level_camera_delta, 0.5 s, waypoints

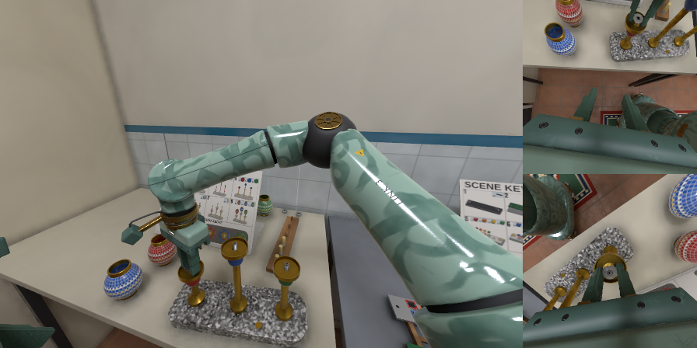R -165 337 308, 1 100 0, -83 1 56, 24. L -289 300 139, 23 86 45, 89 0 -45, 45. Base. Head -36 20. Camera 480, 0 34 94, 100 0 0

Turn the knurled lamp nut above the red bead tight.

R499500500500535501476 L499501500500500500500 B500500500 E500500
